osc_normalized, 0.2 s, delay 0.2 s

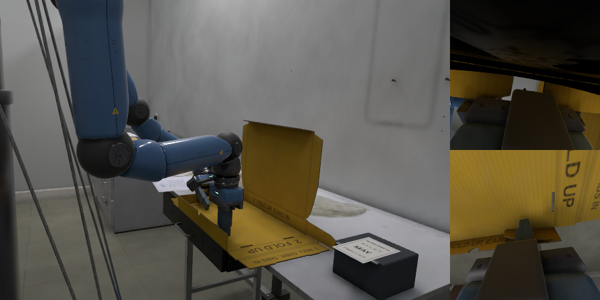R 400 -112 744, 1 0 -100, 0 -100 0, 0. L 507 109 741, 0 -89 -47, 100 -1 0, 94. Base. Camera -4 -827 1087, 48 86 -15, 88 -48 4

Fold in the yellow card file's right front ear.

[0.175, -0.133, 0.142, 0.032, -0.051, -0.008, 1.00, 0.000, 0.000, 0.000, 0.000, 0.000, 0.000, -0.99, 0.000, 0.000, 0.000]
